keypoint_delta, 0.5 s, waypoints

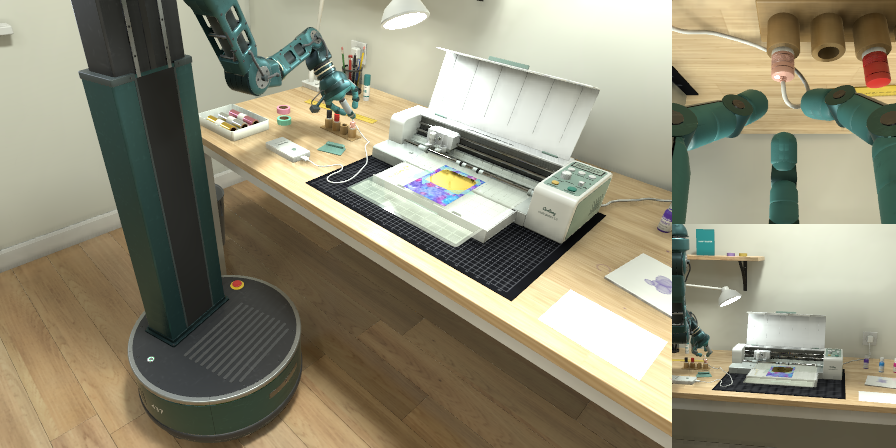R 57 530 1406, 44 79 42, -31 -31 90, 26, tips 0 -21 153, 19 11 153, -18 11 153. Base. Camera 626, 2 56 83, 100 -3 0

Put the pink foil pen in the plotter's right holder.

R498524496520484515514476520t500500501i500500500m499501500 B500500500
